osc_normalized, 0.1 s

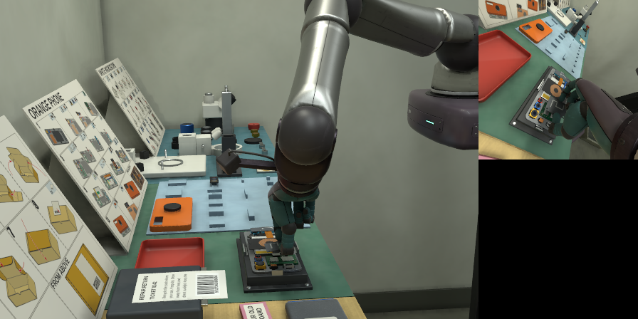R 482 331 43, 0 0 -100, 2 -100 0, 16, tips 17 25 106, 17 68 108, 6 44 69, -10 41 61, -21 40 55. Base. Camera 589 1148 406, -5 -97 -25, -100 6 -2

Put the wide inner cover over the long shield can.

[-0.001, 0.001, -0.014, 0.000, 0.000, 0.000, 0.72, 0.000, 0.000, 0.000, 0.000, 0.000, 0.000, 0.000, 0.000, 0.000, 0.000, 0.000, 0.000, 0.000, 0.000, 0.000, 0.000, 0.000, 0.000]
